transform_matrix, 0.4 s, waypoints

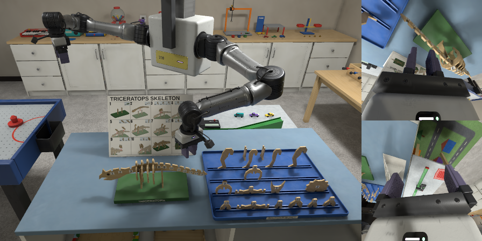R 463 -388 420, 0 0 -100, -40 -91 0, 94. L 484 369 192, 0 0 -100, 92 -39 0, 24. Base. Camera 1126 765 813, -70 -47 -53, -56 83 0
right matrix: 0.915 -0.404 0.003 0.463 -0.404 -0.915 0.003 -0.388 0.001 -0.004 -1.000 0.420; gripper: 0.094
left matrix: 0.391 0.921 -0.003 0.484 0.921 -0.391 0.002 0.369 0.001 -0.003 -1.000 0.192; gripper: 0.024
base: 0.000 0.000 0.000

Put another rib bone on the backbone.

right matrix: 0.915 -0.404 0.002 0.463 -0.404 -0.915 0.002 -0.388 0.001 -0.003 -1.000 0.420
left matrix: -0.090 0.996 -0.004 0.397 0.996 0.090 -0.001 0.472 -0.001 -0.004 -1.000 0.175; gripper: 0.025
